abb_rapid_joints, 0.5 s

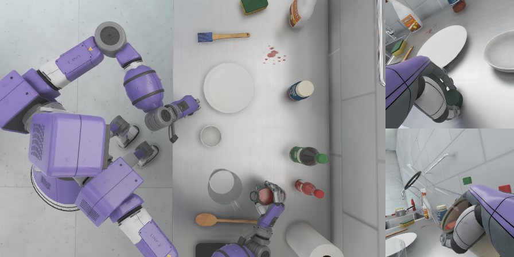R joints 76 103 -89 74 -147 -66 -78, 394 -535 1047, 47 75 -46, 83 -21 51, 16, tips 15 28 122, 21 63 122, 4 54 123, -12 61 119. L joints 109 -2 -98 108 -135 91 -78, 400 -158 924, 0 0 -100, -98 18 0, 25, tips 15 -26 124, 24 -67 125, 6 -65 125, -10 -43 56. Torso joints 430. Camera 350 -255 2036, 1 3 -100, 71 -70 -2
T_ROB_R: MoveAbsJ [76.2,102.9,-88.9,73.9,-146.6,-66.2,-78.3], vmax, fine, tool0;
T_ROB_R: g_MoveTo 15.8;
T_ROB_R: Set_thumb [15.4,27.7,121.9];
T_ROB_R: Set_index [20.7,62.8,121.7];
T_ROB_R: Set_middle [4.4,54.2,123.0];
T_ROB_R: Set_ring [-12.3,61.0,118.8];
T_ROB_L: MoveAbsJ [109.2,-1.6,-98.4,107.7,-135.2,91.3,-78.3], vmax, fine, tool0;
T_ROB_L: g_MoveTo 25.0;
T_ROB_L: Set_thumb [15.1,-25.8,124.3];
T_ROB_L: Set_index [24.5,-66.7,125.1];
T_ROB_L: Set_middle [6.0,-64.8,125.1];
T_ROB_L: Set_ring [-10.0,-42.8,55.6];
Set_torso [430.2];

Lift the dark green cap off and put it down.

T_ROB_R: MoveAbsJ [76.0,102.9,-89.2,73.2,-146.9,-66.6,-79.4], vmax, fine, tool0;
T_ROB_R: g_MoveTo 0.6;
T_ROB_R: Set_thumb [18.0,55.8,112.9];
T_ROB_R: Set_index [20.2,51.8,119.3];
T_ROB_R: Set_middle [4.9,50.2,121.5];
T_ROB_R: Set_ring [-11.6,56.9,117.6];
T_ROB_L: MoveAbsJ [109.0,-1.7,-98.7,107.7,-135.4,91.2,-78.1], vmax, fine, tool0;
T_ROB_L: g_MoveTo 10.5;
T_ROB_L: Set_thumb [17.9,-48.6,117.3];
T_ROB_L: Set_index [22.5,-54.7,121.5];
T_ROB_L: Set_middle [5.5,-53.4,120.2];
T_ROB_L: Set_ring [-10.0,-42.8,55.5];
